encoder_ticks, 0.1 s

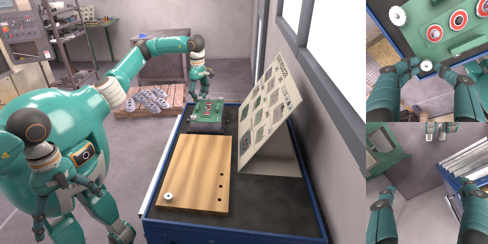R joints 110 68 -55 122 114 -103 -6, 367 -149 1073, 0 0 -100, 0 100 0, 126, tips 0 -75 146, 12 74 147, -12 74 147. L joints 117 135 -89 112 -74 99 -92, 265 551 1039, 0 0 -100, -8 -100 0, 27, tips 0 22 146, 12 -22 147, -12 -21 147. Torso joints 435. Base. Camera 842 -281 1534, -54 66 -52, 80 59 -8
3294,2820,1427,3439,3346,872,1980,126,0,-75,146,12,74,147,-12,74,147,3381,3584,1035,3327,1204,3179,1001,27,0,22,146,12,-22,147,-12,-21,147,435,0,0,2048

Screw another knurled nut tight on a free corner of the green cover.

3293,2820,1426,3439,3345,872,1979,126,0,-75,146,12,74,147,-12,74,147,3361,3585,1044,3327,1210,3164,1310,27,0,22,146,12,-22,147,-12,-21,147,436,0,0,2048
